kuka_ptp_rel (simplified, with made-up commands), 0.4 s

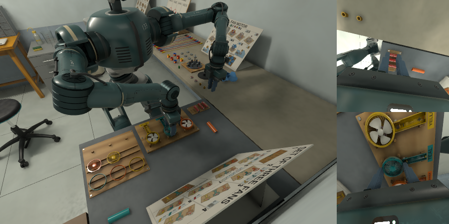R joints 95 20 -113 108 -92 68 16, 382 -40 41, 0 1 -100, -95 32 0, 54. L joints 110 68 -122 125 -91 75 130, 361 284 91, 0 -1 -100, 97 -25 0, 19. Torso joints 379. Base. Camera 730 -356 592, -54 48 -69, 67 74 -2

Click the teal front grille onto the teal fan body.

R: PTP_REL {A1 0.00, A2 -0.02, A3 -0.02, A4 0.03, A5 -0.06, A6 0.00, A7 0.06}
R: GRIP(69.2)
